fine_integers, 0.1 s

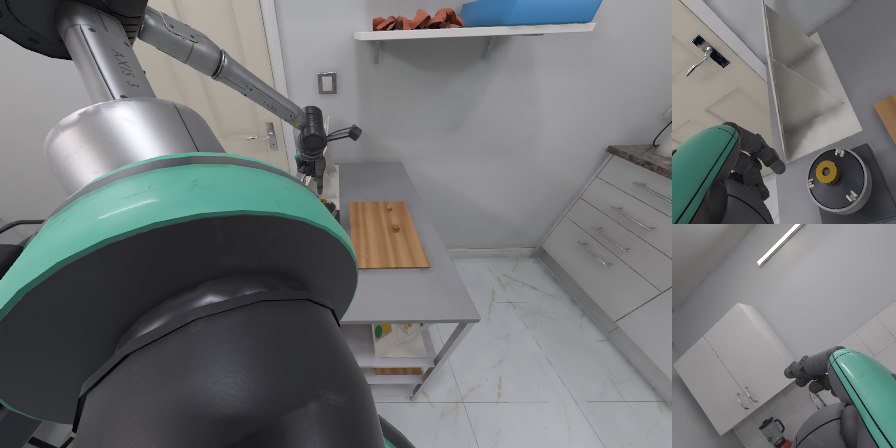R 510 -246 642, 82 57 4, 51 -76 40, 96, tips 15 -12 123, 21 106 124, 4 106 125, -13 107 122, -28 104 102. L 263 638 225, -1 0 -100, -24 -97 0, 40, tips 15 -9 124, 15 -84 125, 6 -44 74, -10 -41 66, -22 -39 59. Base. Head 63 40. Camera 53 76 568, 33 69 -65, 89 -45 -3
51042,-24616,64212,-18221,-10191,-21576,9600,1495,-1202,12307,2111,10565,12424,395,10633,12532,-1254,10668,12163,-2813,10437,10222,26347,63821,22492,-31158,3801,193,3990,1514,-921,12439,1471,-8429,12499,630,-4393,7396,-977,-4058,6554,-2179,-3948,5902,0,0,0,11029,6895

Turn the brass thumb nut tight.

51052,-24568,64213,-18226,-10199,-21567,9600,1492,-1200,12307,2112,10562,12425,393,10631,12533,-1256,10666,12164,-2814,10435,10224,25449,62251,23962,-31237,3821,238,3988,1526,-900,12438,1475,-8370,12499,629,-4357,7354,-977,-4060,6567,-2163,-3948,5905,2,-1,0,11025,6894
